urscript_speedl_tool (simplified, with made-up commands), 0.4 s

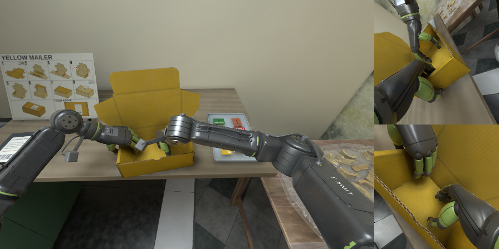R -85 478 389, -2 100 0, -48 -1 88, 58, tips 16 12 124, 21 85 125, 4 86 125, -12 84 122, -27 87 109. L -222 467 380, 2 98 19, -98 6 -20, 34, tips 15 -24 124, 21 -74 125, 4 -73 125, -12 -70 122, -27 -72 109. Base. Head -3 41. Camera 1354, 0 66 76, 100 0 0

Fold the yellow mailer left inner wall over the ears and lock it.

right: speedl(in_tool([0.000, 0.001, 0.000, 0.00, 0.00, 0.00]), a=5)
right: rq_move(98)
right: set_thumb([0.000, 0.000, 0.000])
right: set_index([0.000, 0.000, 0.000])
right: set_middle([0.000, 0.000, 0.000])
right: set_ring([0.000, 0.000, 0.000])
right: set_little([0.000, 0.000, 0.000])
left: speedl(in_tool([0.000, 0.007, 0.011, 0.03, 0.01, 0.00]), a=5)
left: rq_move(221)
left: set_thumb([0.001, -0.018, -0.003])
left: set_index([0.000, 0.011, -0.003])
left: set_middle([0.000, 0.006, 0.000])
left: set_ring([0.000, 0.005, 0.000])
left: set_little([0.000, 0.002, 0.000])
set_base([0.000, 0.000, 0.000])
set_head([0.00, 0.00])
